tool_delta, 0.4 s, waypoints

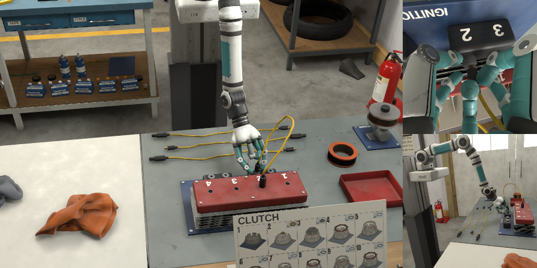R 187 1076 1213, 30 73 -61, 58 -65 -49, 33, tips 0 -31 145, 26 -8 108, 16 15 150, 12 -17 93, -21 -4 150. Base. Camera 1164, 0 61 79, 100 0 0

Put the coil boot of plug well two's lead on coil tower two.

R500507493499504478503t500496506i500500500m499500500r500500500l499500500 B500500500
